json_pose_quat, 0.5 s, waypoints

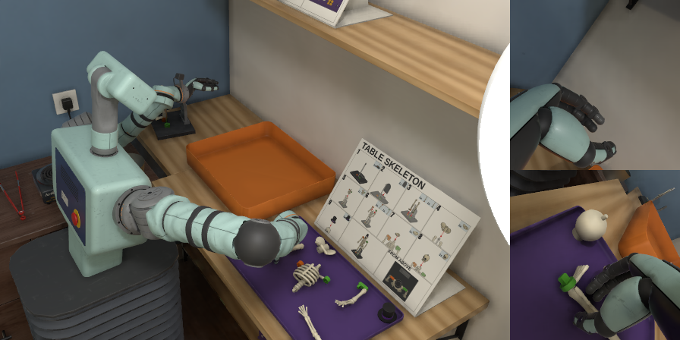R 387 -283 20, 16 -3 -99, 4 100 -3, 25, tips 13 20 104, 18 58 105, 4 58 105. L 557 301 262, 88 -47 -11, -46 -88 6, 23, tips 13 -21 104, 18 -57 105, 3 -57 105. Base. Camera -268 -1131 1059, 47 67 -57, 83 -56 2
{"right": {"position": [0.387, -0.283, 0.020], "rotation": [0.081, 0.020, 0.996, -0.015], "gripper": 0.025, "thumb": [0.013, 0.020, 0.104], "index": [0.018, 0.058, 0.105], "middle": [0.004, 0.058, 0.105]}, "left": {"position": [0.557, 0.301, 0.262], "rotation": [0.182, 0.728, -0.156, 0.642], "gripper": 0.023, "thumb": [0.013, -0.021, 0.104], "index": [0.018, -0.057, 0.105], "middle": [0.003, -0.057, 0.105]}, "base": [0.000, 0.000, 0.000]}

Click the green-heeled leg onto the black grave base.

{"right": {"position": [0.387, -0.283, 0.017], "rotation": [0.082, 0.020, 0.996, -0.016], "gripper": 0.016, "thumb": [0.013, 0.026, 0.104], "index": [0.018, 0.054, 0.105], "middle": [0.004, 0.054, 0.105]}, "left": {"gripper": 0.024, "thumb": [0.013, -0.021, 0.105], "middle": [0.002, -0.057, 0.105]}}
